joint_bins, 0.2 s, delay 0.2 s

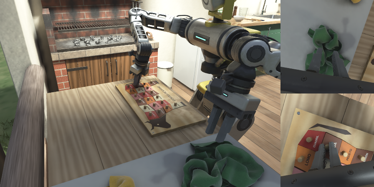R joints 103 43 -120 131 -104 86 140, 336 -214 42, 11 -31 -95, -80 -59 10, 11. L joints 129 103 -108 128 -93 99 33, 314 420 173, 25 4 -97, 15 -99 0, 25. Torso joints 393. Base. Camera 613 746 498, -26 -84 -47, -95 30 0

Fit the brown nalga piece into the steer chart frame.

126 127 127 128 124 128 131 18 128 128 128 128 128 128 128 57 128 128 128 128
